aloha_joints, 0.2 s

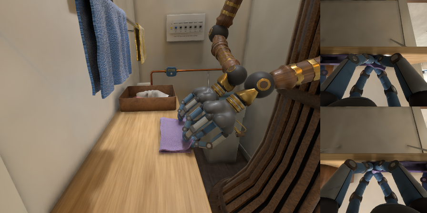R joints 57 31 -145 97 -32 -75 57, 455 -18 885, 74 0 -67, 47 71 53, 9, tips 0 -15 176, 14 -2 176, -1 13 175, -15 1 176. L joints 6 -33 -14 103 -24 -24 -24, 453 147 886, 74 0 -67, -48 70 -53, 8, tips 0 16 177, 14 2 176, -1 -12 175, -11 -1 174. Torso joints 667. Base. Camera 534 632 1202, 3 -93 -36, -100 -2 -3
[0.099, -0.579, -0.244, 1.802, -0.418, -0.422, -0.421, 0.04, 0.000, 0.016, 0.177, 0.014, 0.002, 0.176, -0.001, -0.012, 0.175, -0.011, -0.001, 0.174, 0.989, 0.540, -2.537, 1.689, -0.562, -1.312, 0.992, 0.05, 0.000, -0.015, 0.176, 0.014, -0.002, 0.176, -0.001, 0.013, 0.175, -0.015, 0.001, 0.176, 0.667, 0.000, 0.000, 0.000]

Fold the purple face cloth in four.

[0.096, -0.578, -0.245, 1.811, -0.416, -0.432, -0.422, 0.00, 0.000, 0.008, 0.172, 0.002, 0.000, 0.169, 0.000, -0.001, 0.169, -0.002, 0.000, 0.170, 0.989, 0.544, -2.532, 1.698, -0.558, -1.316, 0.985, 0.00, 0.000, -0.009, 0.173, 0.002, 0.000, 0.169, 0.000, 0.004, 0.170, -0.003, 0.000, 0.169, 0.667, 0.000, 0.000, 0.000]
